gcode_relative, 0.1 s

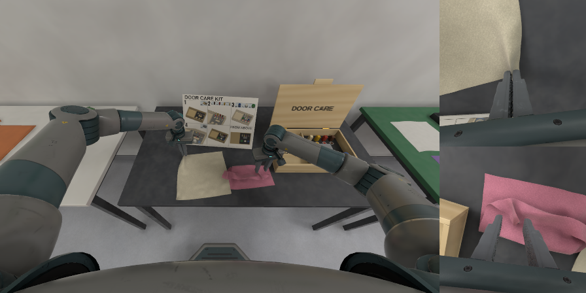R 536 -215 59, 0 0 -100, -18 98 0, 37. L 661 206 25, 0 0 -100, 0 100 0, 3. Base. Head 0 52. Camera 132 -1 772, 61 0 -79, 0 -100 0

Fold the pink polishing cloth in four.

T1 G91 G1 X4.1 Y2.8 Z-5.5 A0.0 B0.0 C3.3 S38.4
T2 G91 G1 X0.0 Y0.0 Z0.0 A0.0 B0.0 C0.0 S5.6
